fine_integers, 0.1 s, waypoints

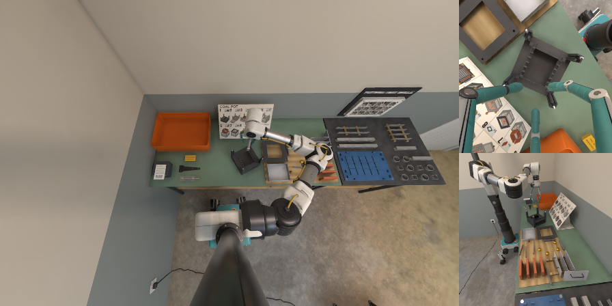R 477 -162 1055, -1 0 -100, -33 94 0, 49, tips 0 -31 200, 27 15 200, -27 15 200. Base. Camera 36 -13 1975, 39 -2 -92, -7 -100 0
47675,-16228,105478,5267,-30865,42,4891,0,-3123,19986,2659,1527,19988,-2660,1526,19989,0,0,0

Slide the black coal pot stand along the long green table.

48708,-11630,102558,6007,-30827,-54,4459,0,-2786,19886,2525,1428,19982,-2522,1426,19982,4,-35,1
